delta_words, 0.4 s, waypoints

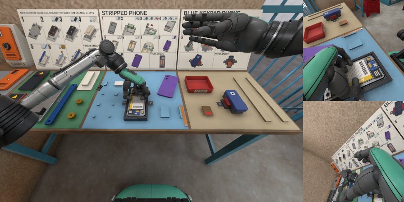R 99 84 299, -100 1 0, 1 10 100, 96, tips 15 -12 123, 21 106 124, 4 106 125, -13 107 122, -28 104 102. L -64 365 309, -2 92 -39, -100 -1 2, 19, tips 16 -23 107, 17 -70 107, 6 -43 74, -10 -40 66, -21 -39 59. Base. Head 0 38. Camera 1220, 0 76 64, 100 0 0

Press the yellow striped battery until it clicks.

R right 0 L down 6 away 1 close 1t500498499m500499500r499500500l500500500 B500500500
